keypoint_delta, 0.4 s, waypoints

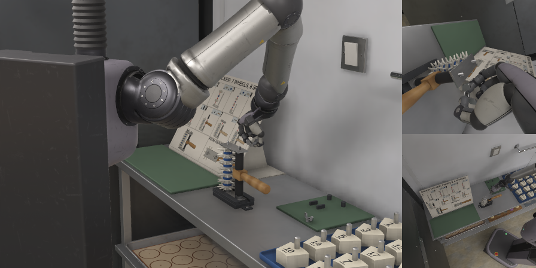R 132 431 1495, 19 97 16, -59 -2 81, 3, tips 15 27 90, 15 49 92, 6 36 57, -9 35 50. Base. Camera 593, 0 26 97, 100 0 0

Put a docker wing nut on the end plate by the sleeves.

R474497513489500516488500503t500503499i501497498m500501499r500500499 B500500500
